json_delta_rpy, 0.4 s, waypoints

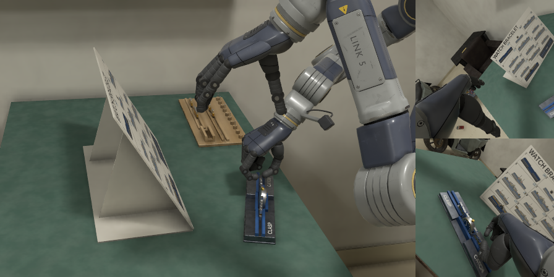R 414 27 42, 5 0 -100, 82 57 4, 3, tips 17 34 106, 18 60 107, 7 44 71, -10 41 64, -21 39 58. L 437 321 341, 0 0 -100, -100 0 0, 96, tips 15 12 123, 21 -106 124, 4 -106 125, -13 -107 122, -28 -104 102. Base. Camera 370 1132 676, 13 -89 -44, -99 -16 3

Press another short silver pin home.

{"right": {"position": {"x": 8.6, "y": 7.1, "z": -4.0}, "rotation": {"roll": -0.2, "pitch": 0.4, "yaw": 0.0}, "grip": 0.02, "thumb": {"thumb_x": 0.1, "thumb_y": -0.4, "thumb_z": 0.0}, "index": {"index_x": 0.0, "index_y": -0.1, "index_z": 1.0}, "middle": {"middle_x": -1.0, "middle_y": 0.0, "middle_z": 2.0}, "ring": {"ring_x": 0.0, "ring_y": 0.1, "ring_z": 0.8}, "little": {"little_x": 0.0, "little_y": 0.1, "little_z": 0.9}}, "left": {"position": {"x": 0.0, "y": -0.6, "z": 0.1}, "rotation": {"roll": 0.1, "pitch": 0.2, "yaw": 0.1}}, "base": {"forward": 0.1, "left": 0.0, "turn_left": 0.0}}
